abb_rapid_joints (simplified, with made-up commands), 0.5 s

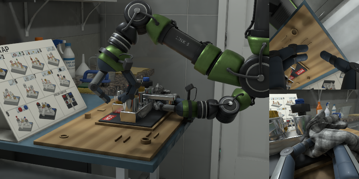R joints -50 -23 85 -131 -39 -132, 427 -89 51, 95 -31 0, -31 -95 0, 0, tips 0 -5 141, 12 7 144, -12 7 144. L joints -1 -6 124 -27 -89 -141, 448 267 134, 0 0 -100, 71 71 0, 26, tips 0 22 129, 12 -21 131, -12 -21 130. Torso joints 722. Base. Camera 52 1174 379, 34 -92 -21, -94 -35 0
T_ROB_R: MoveAbsJ [-50.2,-22.7,84.9,-130.9,-39.1,-131.9], v10, fine, tool0;
T_ROB_R: g_MoveTo 0.0;
T_ROB_R: Set_thumb [0.0,-5.4,141.3];
T_ROB_R: Set_index [11.5,7.0,144.2];
T_ROB_R: Set_middle [-11.5,6.9,144.2];
T_ROB_L: MoveAbsJ [-0.6,-5.8,124.4,-27.3,-88.6,-141.2], v10, fine, tool0;
T_ROB_L: g_MoveTo 25.8;
T_ROB_L: Set_thumb [0.0,21.9,129.2];
T_ROB_L: Set_index [11.5,-20.9,130.9];
T_ROB_L: Set_middle [-11.5,-21.1,130.5];
Set_torso [721.6];
Set_base [0.0,0.0,0.0];

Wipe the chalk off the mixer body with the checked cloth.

T_ROB_R: MoveAbsJ [-53.9,-19.2,82.7,-130.7,-37.6,-132.7], v80, fine, tool0;
T_ROB_R: g_MoveTo 0.3;
T_ROB_R: Set_thumb [0.0,10.6,132.3];
T_ROB_R: Set_index [11.5,-6.0,137.2];
T_ROB_R: Set_middle [-11.5,-7.8,137.2];
T_ROB_L: MoveAbsJ [-0.6,-5.7,124.4,-27.3,-88.6,-141.2], v10, fine, tool0;
T_ROB_L: g_MoveTo 26.1;
T_ROB_L: Set_thumb [0.0,22.1,129.3];
T_ROB_L: Set_index [11.5,-21.0,130.8];
T_ROB_L: Set_middle [-11.5,-21.2,131.1];
Set_base [0.1,-0.1,0.0];
